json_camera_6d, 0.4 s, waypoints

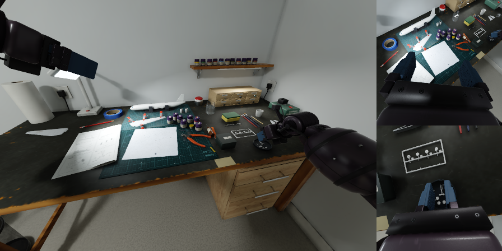R 344 50 570, -10 32 94, 99 -8 13, 24. L -263 -145 296, 39 2 92, 85 38 -37, 94. Camera 387, 0 -85 -52
{"right": {"position": [0.344, 0.050, 0.570], "rotation": [-0.122, -0.943, 0.310, 0.988, -0.084, 0.132], "gripper": 0.024}, "left": {"position": [-0.263, -0.145, 0.296], "rotation": [0.358, -0.924, -0.134, 0.849, 0.382, -0.366], "gripper": 0.094}}

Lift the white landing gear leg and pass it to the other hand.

{"right": {"position": [0.345, 0.071, 0.578], "rotation": [-0.121, -0.943, 0.311, 0.988, -0.083, 0.131], "gripper": 0.024}, "left": {"position": [-0.262, -0.145, 0.296], "rotation": [0.358, -0.924, -0.135, 0.849, 0.382, -0.366], "gripper": 0.094}}
